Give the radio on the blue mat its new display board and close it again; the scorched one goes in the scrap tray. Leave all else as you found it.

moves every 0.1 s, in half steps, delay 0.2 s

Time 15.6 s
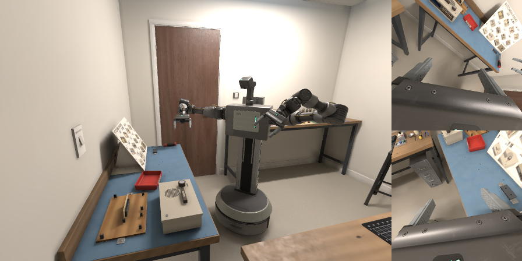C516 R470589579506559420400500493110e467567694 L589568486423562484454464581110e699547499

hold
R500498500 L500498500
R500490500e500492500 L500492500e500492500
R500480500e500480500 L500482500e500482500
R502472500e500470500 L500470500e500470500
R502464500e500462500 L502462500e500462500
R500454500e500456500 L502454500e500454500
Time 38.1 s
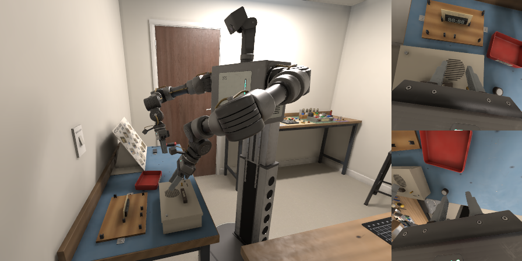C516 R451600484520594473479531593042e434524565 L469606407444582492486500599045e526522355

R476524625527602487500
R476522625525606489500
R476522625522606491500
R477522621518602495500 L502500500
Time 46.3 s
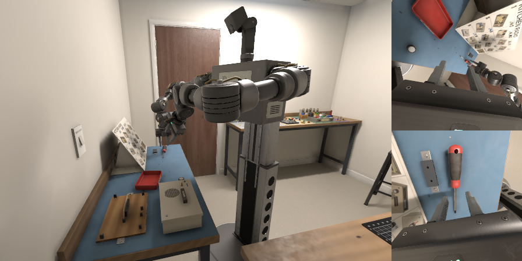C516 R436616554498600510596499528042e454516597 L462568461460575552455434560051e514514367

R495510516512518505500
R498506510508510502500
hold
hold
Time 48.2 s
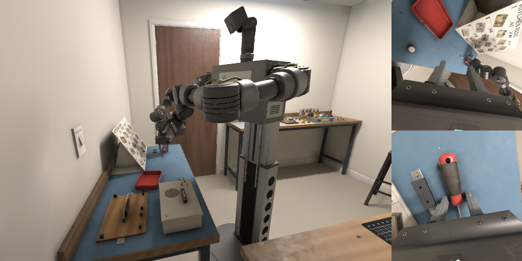C516 R435630558498598520599500513042e451525591 L462568461460575552455434560051e514514367

hold
hold
hold
R500500500500500500460
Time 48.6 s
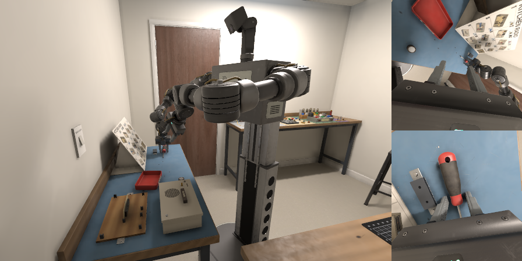C516 R435630558498598520599500513042e451525591 L462568461460575552455434560051e514514367

R500500500500500500460
R500500500500500500460
R500500500500500500468
hold
hold
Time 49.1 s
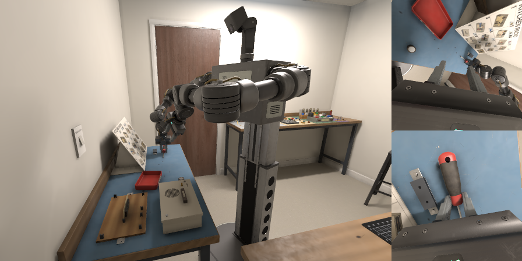C516 R435630558498598520599500513026e451525591 L462568461460575552455434560051e514514367

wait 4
R502486500 L507500488
R502470498 L515500475
R504452490500490494500 L528500457
R509442474501474484500 L534500447
R520450449498446466500e466488462 L534500445
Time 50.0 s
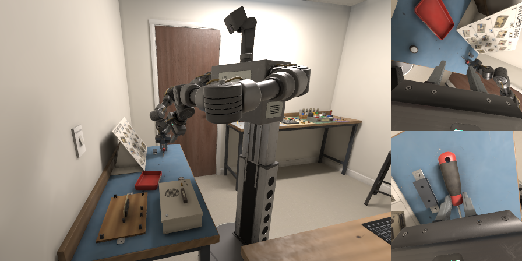C516 R435625557498598519599499515026e451523592 L464568456460575552455434560051e517515363

R527462425494420452500e441484429 L530500451
R530470413489406443500e430476411 L524500461
R528472415483408443500e432466405 L517500471502500498500
R527474425478420449500e444462413 L513500481
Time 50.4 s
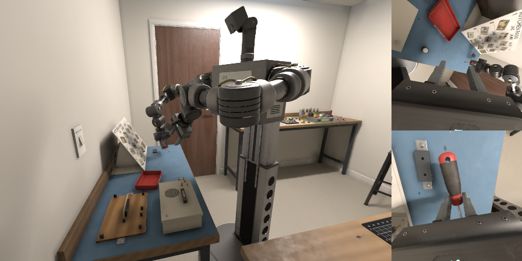C516 R439618547513597519583478551026e445521586 L470568448460575552455434560051e523515356

R523476437476434459500e455462424 L509500488
R520480447474446465500e472470447
R518482449469450469500e478482455
R521480437457444466500 L500500500
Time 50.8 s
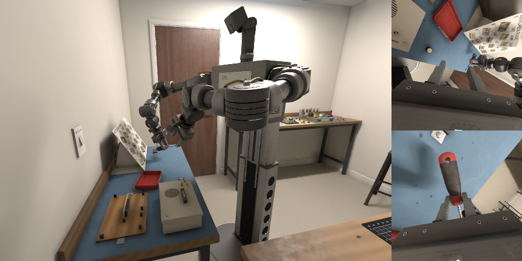C516 R444613533535592518537469588026e434514569 L472568444460575553454434560051e527515352

R526476421444432463500
R528470407428424465500
R530468401417424468500
R530466401409426476500
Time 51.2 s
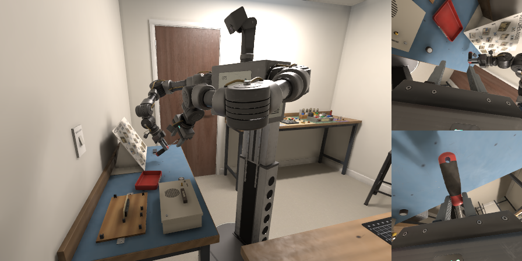C516 R449608517553585506485502599026e430512559 L472568444460575553454434560051e528515352

R528468403405432484500
R524468405404438492500
R522470411408446498500
R520474421420456506500
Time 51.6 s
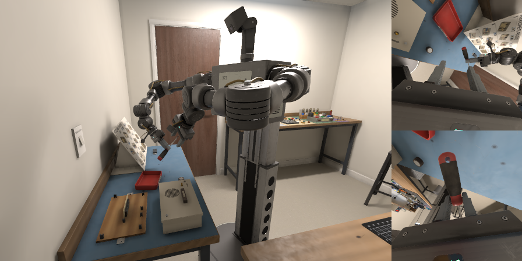C516 R455602498566574484448559562026e429514557 L472568444460575553454434560051e528515352

R517480435431466511500
R515480443437472515500
R513482445439474519500
R515478429427470531500
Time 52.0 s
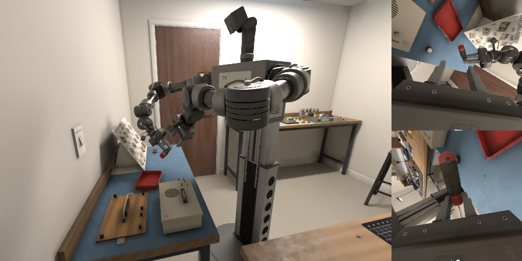C516 R458597484568566467434574512026e430516558 L472568444460575553454434560051e528515352

R516474415416466542500
R518472411416468550500
R516472417423472555500
R513476431436478549500
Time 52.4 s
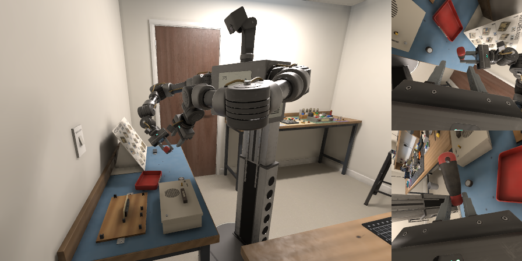C516 R461593471563561451422553467026e431518560 L472568444460575553454434560051e528515352

R508482446450484540500e502508500
R506488464467490529500
R503492476479494519500
R502496490490496510500
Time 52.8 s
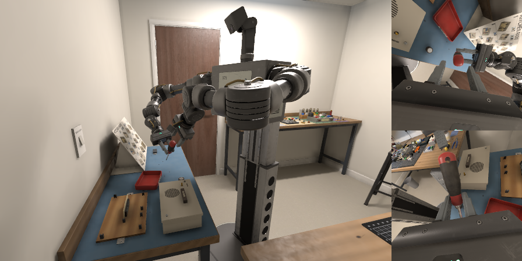C516 R463589457552555435419506441026e431521560 L472568444460575553454434560051e528515352

R500498496
hold
hold
hold
L496508506
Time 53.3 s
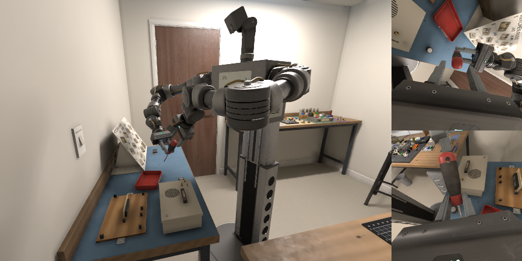C516 R463588456551554433420500440026e432521560 L472568444460575553454434560051e528515352

L489520514
L485532521
L481536525
L483536525498500500500
L485530523
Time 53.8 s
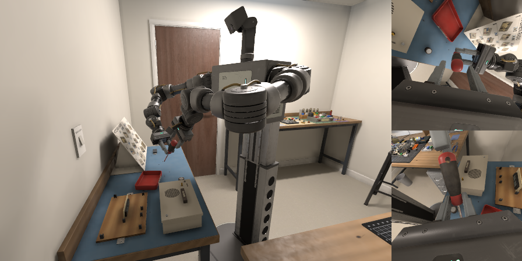C516 R463588456551554433420500440026e432521560 L471571446460575553454434560051e526518354

L487524517
L491518514
L494512508
L498508506
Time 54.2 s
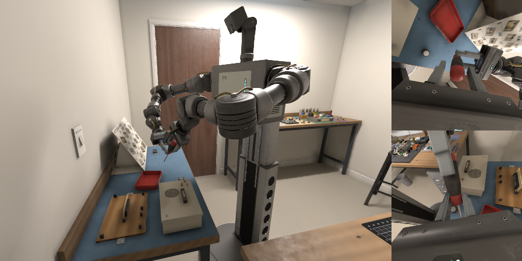C516 R463588456551554433420500440026e432521560 L467578451461576552454434560051e523523359

L498504502
hold
hold
hold
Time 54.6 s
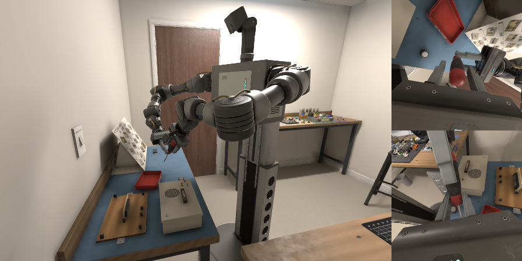C516 R463588456551554433420500440026e432521560 L466580452461576552454434560051e522524360

L502500500500500500460
L502500500500500500460
L500500500500500500460
L500500500500500502461
hold
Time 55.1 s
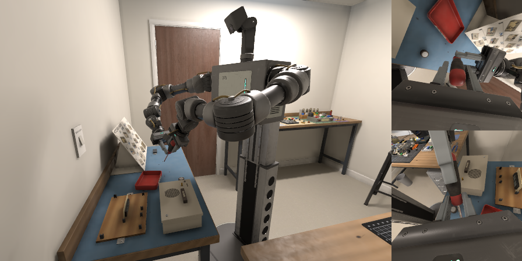C516 R463588456551554433420500440026e432521559 L466580452460575552454434560029e522524360

hold
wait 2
R500500500500500498518
hold
hold
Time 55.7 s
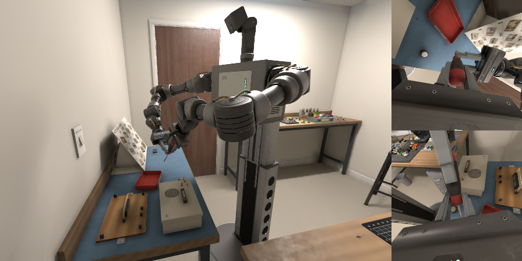C516 R463588456551554433420500440026e432521559 L466580452460575553455434560029e522524360

L500498500500500500500
hold
hold
hold
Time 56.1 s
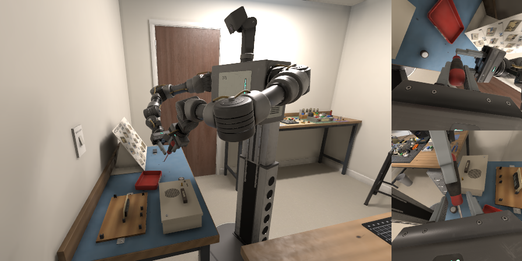C516 R463588456551554433420500440044e432521559 L466580452460575552455434560029e522524360

hold
R496494508 L503496488496510502500
R491486516 L505492472490526506500
R485482521 L509484442479554511500
R483480523 L512478418471578515500e511422468
